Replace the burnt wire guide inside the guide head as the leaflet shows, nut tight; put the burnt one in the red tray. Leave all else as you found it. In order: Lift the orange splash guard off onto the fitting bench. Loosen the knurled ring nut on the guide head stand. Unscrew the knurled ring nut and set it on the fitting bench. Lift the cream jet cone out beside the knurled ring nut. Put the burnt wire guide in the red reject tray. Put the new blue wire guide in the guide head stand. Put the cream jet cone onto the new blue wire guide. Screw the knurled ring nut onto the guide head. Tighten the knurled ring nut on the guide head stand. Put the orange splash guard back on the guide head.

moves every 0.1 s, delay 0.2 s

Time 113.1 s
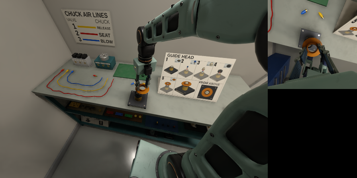C550 R512602345501600500594499533045e537500267

R500514500
R500508500500501500500
R500504500
hold
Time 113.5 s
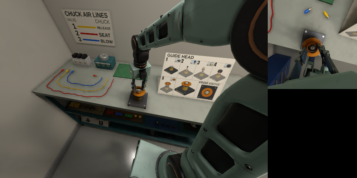C550 R508610345500600500594500533045e536502271

hold
hold
R500501500
R500502500
R500503500
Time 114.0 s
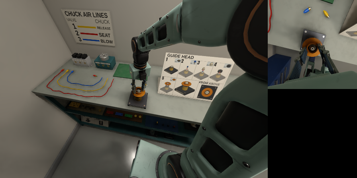C550 R508610345500600500595500533045e536502271

R500504500
R500505500
R500505500
R500505500
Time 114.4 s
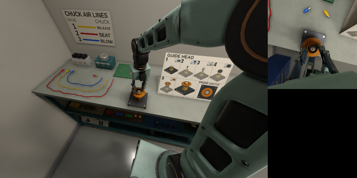C550 R508612345500600500595500533045e535502272

R500504500
R500503500
hold
hold
